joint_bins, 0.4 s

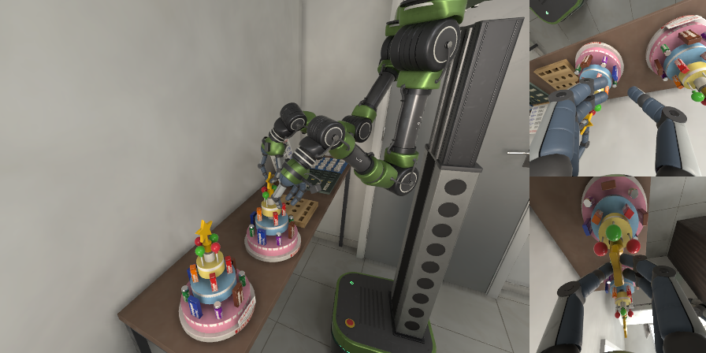R joints -53 34 79 150 84 66, 507 274 1119, 4 24 -97, -98 22 1, 9, tips 0 -13 145, 12 11 147, -12 14 147. L joints 43 -4 134 5 -86 -156, 402 442 1131, 29 -19 -94, 54 84 0, 27, tips 0 23 145, 12 -22 147, -12 -21 147. Torso joints 785. Base. Camera 230 1056 1514, 32 -85 -42, -94 -34 -5

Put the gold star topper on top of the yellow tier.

128 134 137 128 141 121 85 128 115 128 128 142 128 128 140 128 128 128 128 128 128 128 55 128 128 128 128 128 128 128 128 128 128 128 128 128
